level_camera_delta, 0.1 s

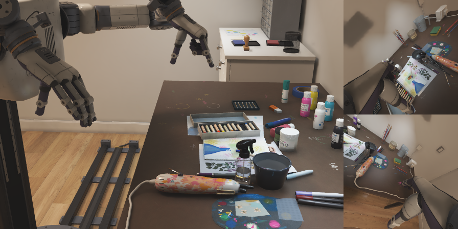R -216 297 738, 0 100 0, 95 0 -33, 96, tips 15 -12 123, 21 106 124, 4 106 125, -13 107 122, -28 104 102. L 59 296 1136, 0 100 0, -95 0 33, 72, tips 15 12 123, 15 -105 124, 6 -44 78, -10 -39 71, -22 -39 63. Base. Camera 588, 0 38 93, 100 0 0

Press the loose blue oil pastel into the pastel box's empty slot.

R500500500 L506502499500497500488t500488501i500511501m500501498r500499496l500500498
